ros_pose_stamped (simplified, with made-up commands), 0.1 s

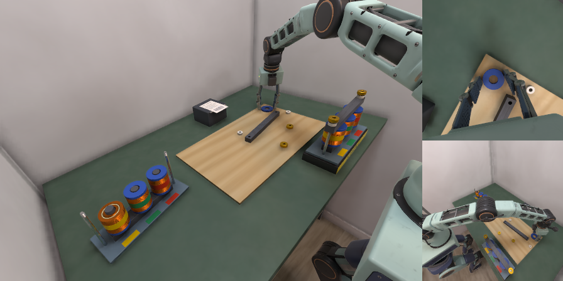R 631 -401 834, 11 -11 -99, -71 -71 0, 61. Base. Camera 130 384 1276, 64 -52 -57, -68 -73 -9
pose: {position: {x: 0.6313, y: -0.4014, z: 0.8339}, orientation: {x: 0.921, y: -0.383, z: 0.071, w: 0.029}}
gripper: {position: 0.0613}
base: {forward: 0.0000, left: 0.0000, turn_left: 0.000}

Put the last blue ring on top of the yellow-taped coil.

pose: {position: {x: 0.6313, y: -0.4014, z: 0.8336}, orientation: {x: 0.921, y: -0.382, z: 0.071, w: 0.029}}
gripper: {position: 0.0505}
base: {forward: -0.0001, left: -0.0001, turn_left: 0.000}
